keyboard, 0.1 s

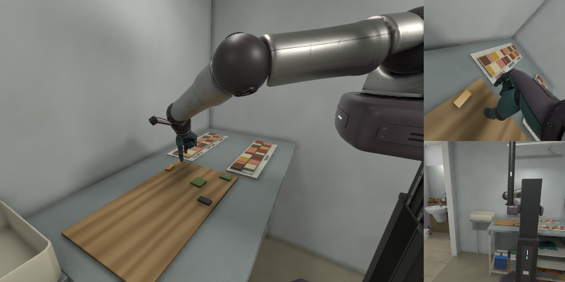R -113 340 746, 0 100 2, 11 -2 99, 39, tips 15 10 125, 15 84 126, 6 43 74, -10 40 66, -21 39 60. Base. Camera 1212, 1 35 94, 100 -2 0

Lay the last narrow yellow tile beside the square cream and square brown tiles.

> a14 f5 s4 e3 x1
